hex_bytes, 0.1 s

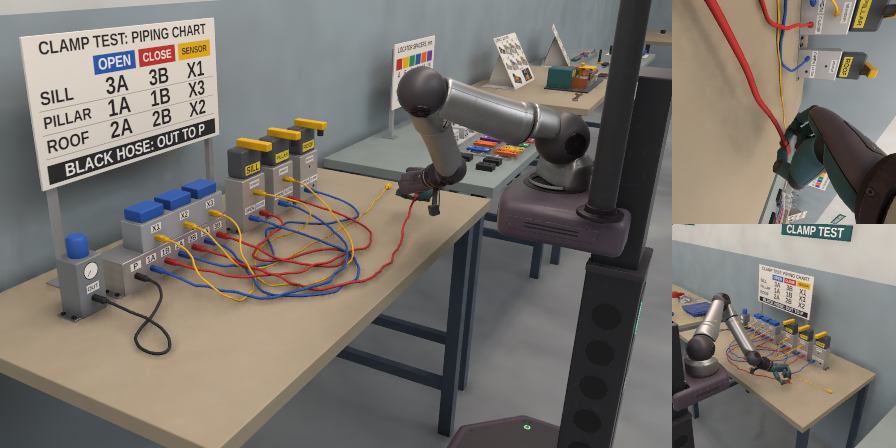R 234 625 1795, 25 63 73, -94 -1 33, 3, tips 18 34 106, 18 59 108, 6 45 62, -10 42 56, -22 42 51. Base. Camera 671, 1 37 93, 100 -2 0

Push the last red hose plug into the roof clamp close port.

7C28BB8097457B6788FFF8058237F38007F37F3800800800800800800800800800800800800
